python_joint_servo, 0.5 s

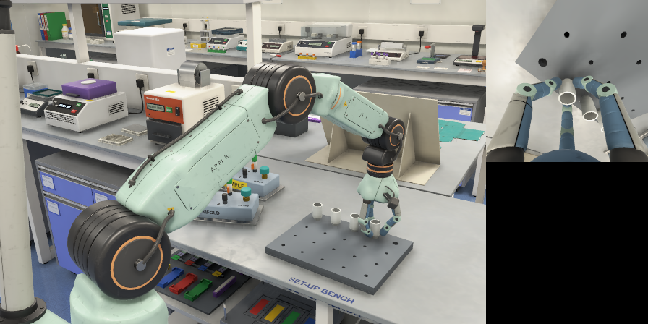R joints 14 49 64 3 59 -118, 604 -158 42, 1 1 -100, -22 98 0, 22, tips 0 -18 148, 17 9 148, -16 10 148. Torso joints 270. Base. Camera -403 -520 635, 74 56 -37, 59 -81 -4
arm.servo_j([0.252, 0.850, 1.123, 0.050, 1.026, -2.063])
arm.gripper.move(0.022)
arm.move_thumb(0.000, -0.018, 0.148)
arm.move_index(0.017, 0.009, 0.148)
arm.move_middle(-0.016, 0.010, 0.148)
torso.move(0.270)
base.move(0.000, 0.000, 0.000)

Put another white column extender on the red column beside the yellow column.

arm.servo_j([0.252, 0.838, 1.121, 0.049, 1.040, -2.063])
arm.gripper.move(0.004)
arm.move_thumb(0.000, -0.003, 0.139)
arm.move_index(-0.003, -0.002, 0.135)
arm.move_middle(0.005, -0.003, 0.134)
